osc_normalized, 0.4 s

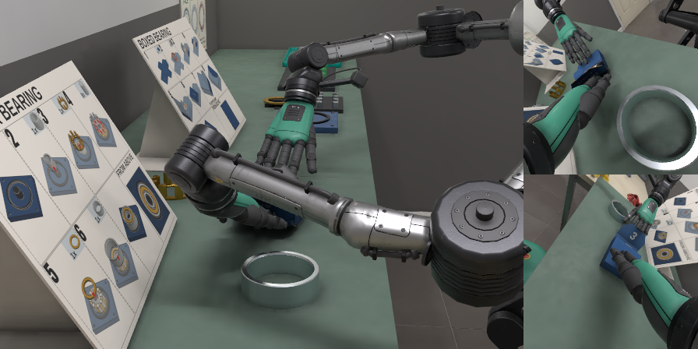R 500 -13 31, 0 -5 -100, -1 100 -5, 29, tips 56 104 74, 27 143 97, 4 152 104, -18 145 97, -40 123 85. L 485 290 3, -1 -3 -100, -7 100 -3, 30, tips 56 -104 75, 27 -144 96, 4 -153 103, -18 -147 94, -40 -122 85. Base. Camera 161 1061 426, 34 -88 -32, -93 -36 -1

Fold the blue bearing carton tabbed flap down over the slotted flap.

[0.000, 0.000, 0.000, 0.000, 0.000, 0.000, 0.42, 0.000, 0.000, 0.000, 0.000, 0.000, 0.000, 0.007, 0.005, -0.006, 0.000, 0.000, 0.000, 0.000, 0.000, 0.000, 0.000, -0.007, -0.001, 0.000, 0.000, 0.000, 0.28, 0.000, 0.000, 0.000, 0.000, 0.000, 0.000, 0.001, 0.021, 0.034, 0.001, 0.016, 0.027, 0.000, 0.000, 0.000, 0.000, 0.000, 0.000]
